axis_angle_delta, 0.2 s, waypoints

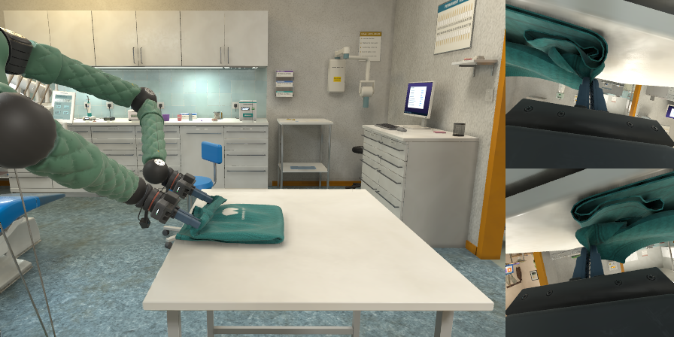R 738 -34 856, 88 -3 -47, 4 100 0, 4. L 748 208 855, 88 -4 -47, 4 100 0, 4. Base. Camera 900 -1068 1228, 0 98 -20, 100 0 0

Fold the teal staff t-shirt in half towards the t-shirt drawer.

right position: -0.2 0.0 -0.1; rotation: -0.14 -0.99 0.00 2.9; gripper: 0.0
left position: -0.2 0.0 0.0; rotation: 0.05 -1.00 0.00 2.5; gripper: 0.6
base: 0.0 0.0 0.0
